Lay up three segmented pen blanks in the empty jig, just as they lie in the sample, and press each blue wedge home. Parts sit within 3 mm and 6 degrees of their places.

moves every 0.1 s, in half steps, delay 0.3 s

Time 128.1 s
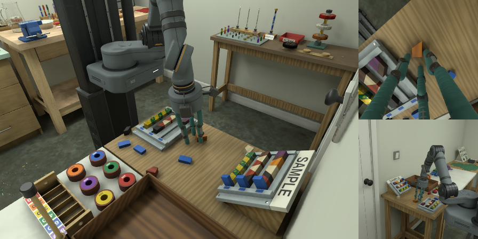C536 R510624395516599504581489442038e488507430

R500478500
R500472500
R505476503499512509500
R515486507496532526500
R522494511494540529500
R515498507494524517500
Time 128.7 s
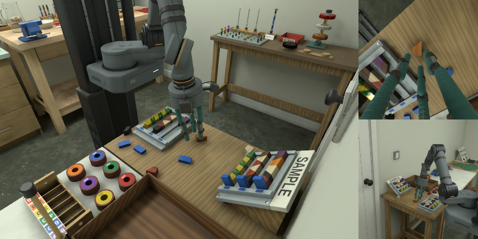C536 R510619395516599504580489442038e487504433

hold
hold
hold
R502516501
R500530500500498500500
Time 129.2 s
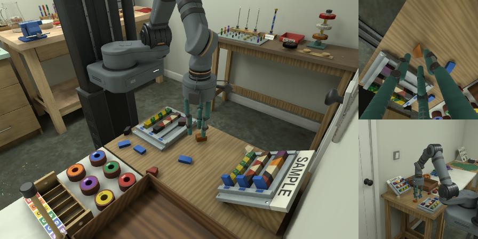C536 R513617397500600499567499426038e494504438

R499530497
R500520500
R502510501
hold
R500500500
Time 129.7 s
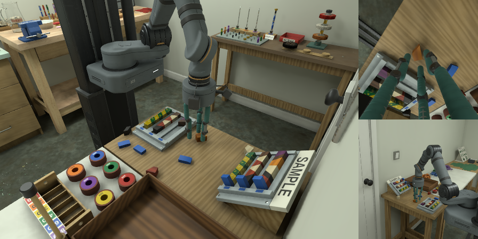C536 R513622396500600499567499426038e495506435

hold
R500500500501500498485
hold
R498500499500500500500
hold
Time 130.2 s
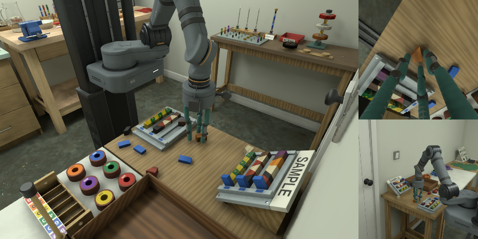C536 R513623397501600499568499426038e496507435

hold
hold
R500498500500500500495
R502486501
R502474501499500502500
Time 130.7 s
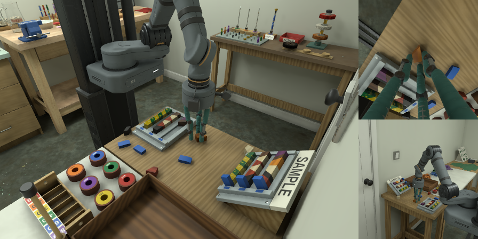C536 R513623397501600499568499426026e495507435

R500462500
R495456504500494500500
R466458522500466500500
R433468541502434501500
R418488551502418501500
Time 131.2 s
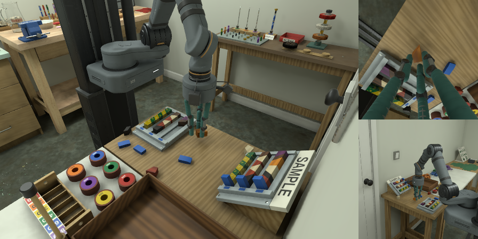C536 R513617397500600498568498427026e495504437

R423508547502422501500
R455512529502454501500
R485506510
R499502502502498504500
hold
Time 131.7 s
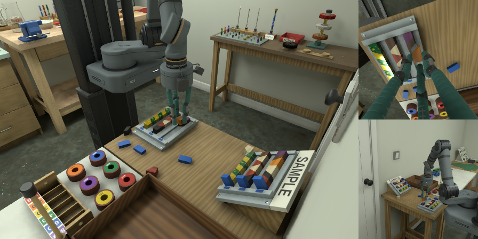C536 R496613407502600499597498478026e485496447

hold
R499518497501500498500
R499534497502502497500e502520478
R499534497
R500524500
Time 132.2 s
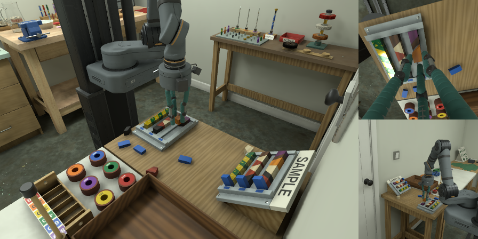C536 R496613408501600500598499480026e484496447

R502514504
R504508505
hold
R502500501
hold
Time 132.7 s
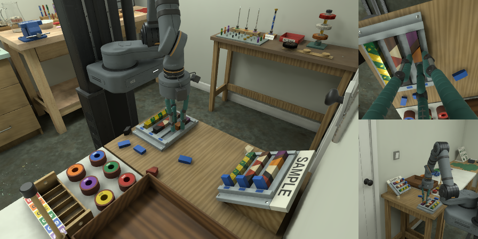C536 R496620408502600501598498479026e485500442

hold
R500500500500500500512
hold
hold
hold
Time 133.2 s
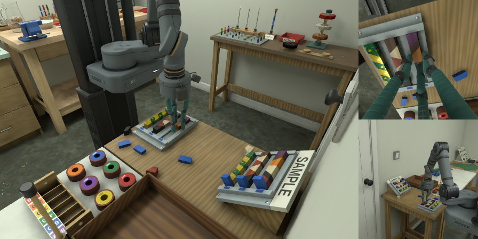C536 R496620408502600501598498479026e485500443

R500494500
R500486500
R500478500
R500472500
R511474493
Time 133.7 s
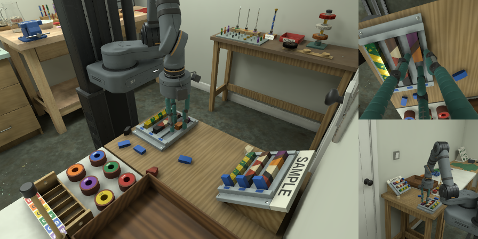C536 R496620408502600501598498479038e485499443

R532482482500502500500
R559486468500504500500
R585490455500504500500
R599494448500504500500
R601496444500506500500
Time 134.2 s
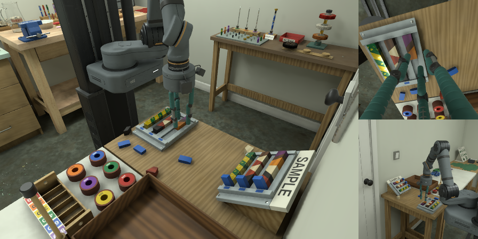C536 R501613405502600500598498478038e486497446

R602498442498506499500
R604502443498506499500
R604506443498506499500
R601510444497506498500
R591512450498504496500
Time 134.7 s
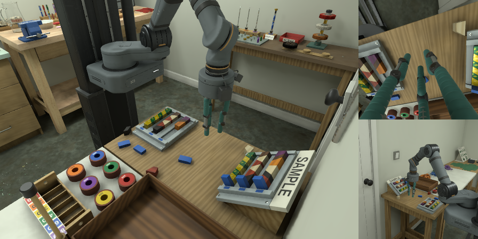C536 R528612391500600500596500474038e499505435

R569514462499502497500
R543510475499502497500
R519506488
hold
hold
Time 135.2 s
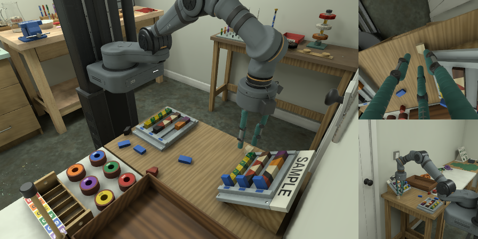C536 R551615379500600500595500470038e514519421

R498510499
R498524499498500499500
R500530500
R500528500
R500526500
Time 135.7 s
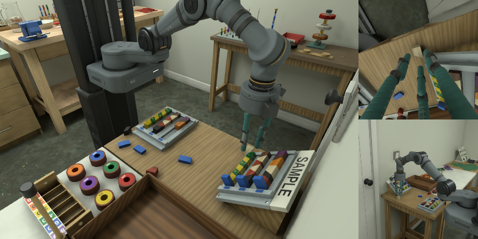C536 R552617378501600499595499470038e515521420

R500520500
R500510500
hold
hold
R500500500500500500485
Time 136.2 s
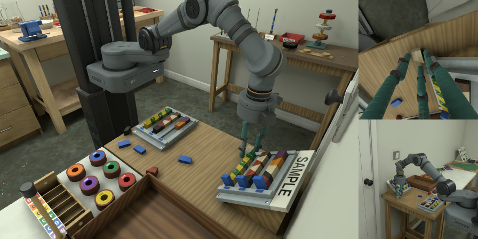C536 R552623378501600499595499470038e516524419

hold
hold
hold
hold
hold
R500496500500500500496
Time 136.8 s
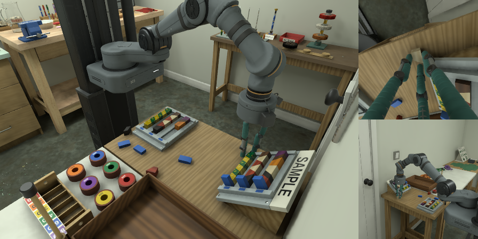C536 R552623378501600499595499470027e516524419

R500486500
R500472500
R500460500
R496454502
R478466510
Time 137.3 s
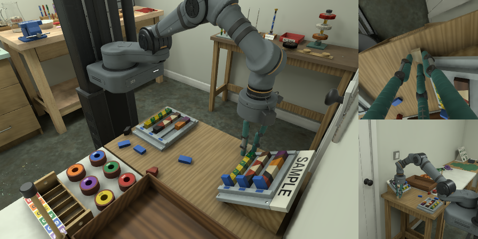C536 R552621378501600499595499469026e516524419

R451480520e471468529
R420486532500498500500
R398488541
R388490547502498501500
R388494547
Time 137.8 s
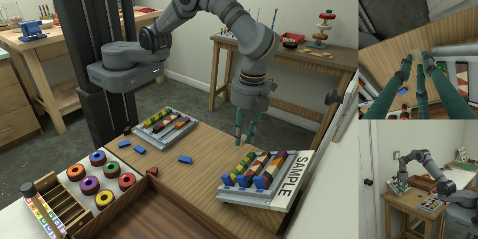C536 R547613380502600499595498469026e511516424

R388498547502498504500
R389502545502496504500
R389506545
R392508545501498503500
R412510538
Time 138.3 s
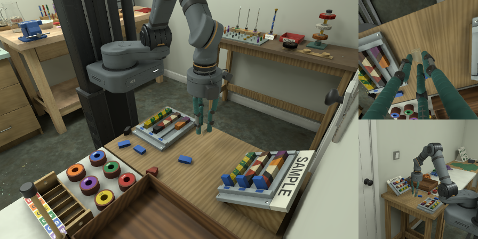C536 R514611393503600498596497472026e494502436

R438512526502498504500
R468508511
hold
R500500500
hold
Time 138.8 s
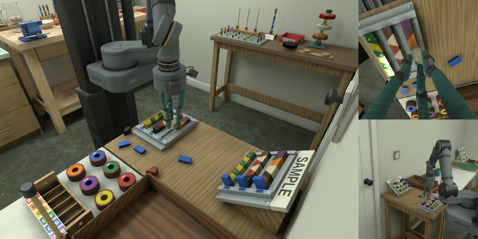C536 R491613403502600499596498473026e482496444

R500504500
R501518498
R501532498
R501532498
R502524501
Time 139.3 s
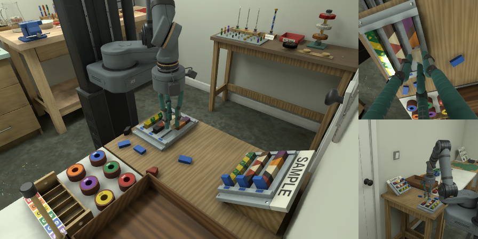C536 R491613403501600499596499474026e482496443

R502514504
R504506505
hold
hold
hold
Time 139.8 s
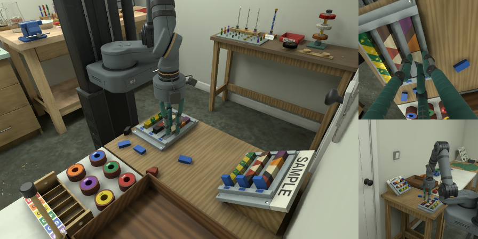C536 R491620403501600499596499474026e483499439

hold
R500500500500500500511
hold
hold
hold
hold
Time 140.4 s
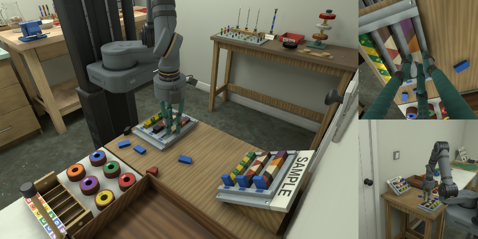C536 R492620403501600499596499474029e483499439

hold
R500496500
R500488500
R500478500
R500472500
R483472501499506502500
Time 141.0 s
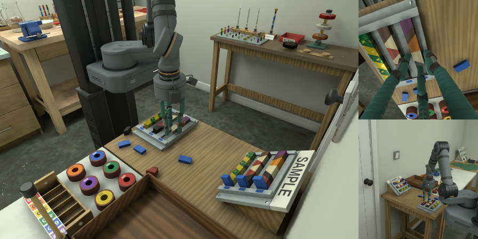C536 R492620404501600499596499473038e483499439

R453480504497518505500
R419486507495530509500
R393492511495540513500
R378500513492544516500
R372510512490546517500e465502512
